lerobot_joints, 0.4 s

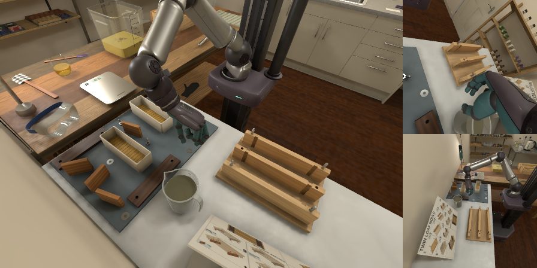R joints 33 48 58 78 -1 74 -113, 550 115 160, 19 11 -98, -55 84 -1, 26, tips 15 26 124, 24 67 125, 6 67 125, -10 41 65, -21 39 59. Torso joints 662. Base. Camera 848 344 625, -55 -35 -76, -59 81 5
{"j1.pos": 33.2, "j2.pos": 48.0, "j3.pos": 58.3, "j4.pos": 77.8, "j5.pos": -1.0, "j6.pos": 73.6, "j7.pos": -112.6, "grip.pos": 27, "thumb_x.pos": 14.8, "thumb_y.pos": 26.4, "thumb_z.pos": 124.4, "index_x.pos": 23.9, "index_y.pos": 67.0, "index_z.pos": 125.1, "middle_x.pos": 6.4, "middle_y.pos": 67.1, "middle_z.pos": 124.9, "ring_x.pos": -10.0, "ring_y.pos": 40.8, "ring_z.pos": 65.4, "little_x.pos": -21.0, "little_y.pos": 39.1, "little_z.pos": 59.5, "t1.pos": 662.1, "forward.pos": 0.0, "left.pos": 0.0, "turn_left.pos": 0.0}

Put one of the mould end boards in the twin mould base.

{"j1.pos": 38.2, "j2.pos": 50.2, "j3.pos": 53.3, "j4.pos": 70.2, "j5.pos": 0.1, "j6.pos": 65.8, "j7.pos": -107.6, "grip.pos": 27, "thumb_x.pos": 14.7, "thumb_y.pos": 26.6, "thumb_z.pos": 124.4, "index_x.pos": 23.9, "index_y.pos": 67.1, "index_z.pos": 125.0, "middle_x.pos": 6.3, "middle_y.pos": 67.2, "middle_z.pos": 124.9, "ring_x.pos": -10.0, "ring_y.pos": 40.8, "ring_z.pos": 65.6, "little_x.pos": -21.3, "little_y.pos": 39.1, "little_z.pos": 58.8, "t1.pos": 662.1, "forward.pos": 0.0, "left.pos": 0.0, "turn_left.pos": 0.0}
